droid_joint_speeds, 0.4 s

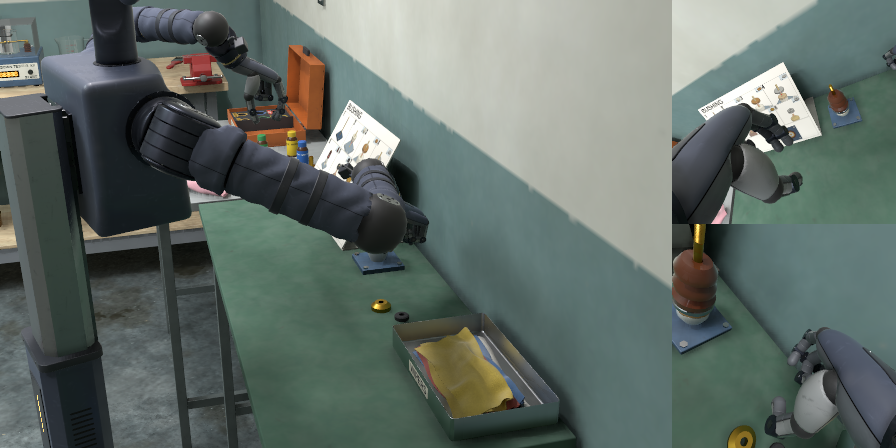R joints 61 36 -80 99 34 -64 67, 576 -95 113, -1 8 -100, 100 10 0, 26, tips 16 19 107, 16 76 107, 7 44 74, -10 41 66, -21 39 60. L joints 117 64 -98 139 75 -80 77, 422 198 363, 0 -5 -100, -100 0 1, 33, tips 16 -22 125, 24 -71 126, 6 -71 126, -10 -40 66, -22 -39 59. Torso joints 818. Base. Camera -378 -1454 843, 47 80 -37, 86 -51 -2

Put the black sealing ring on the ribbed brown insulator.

[-0.15, 0.34, -0.11, 0.31, -0.26, -0.03, 0.17, 0.72, 0.000, 0.000, 0.000, 0.000, 0.000, 0.000, 0.000, 0.000, 0.000, 0.000, 0.000, 0.000, 0.000, 0.000, 0.000, -0.01, 0.00, -0.01, 0.00, -0.01, 0.00, 0.00, 0.65, 0.000, 0.000, 0.000, 0.000, 0.000, 0.000, 0.000, 0.000, 0.000, 0.000, 0.000, 0.000, 0.000, 0.000, 0.000, 0.004, 0.000, 0.000, 0.000]
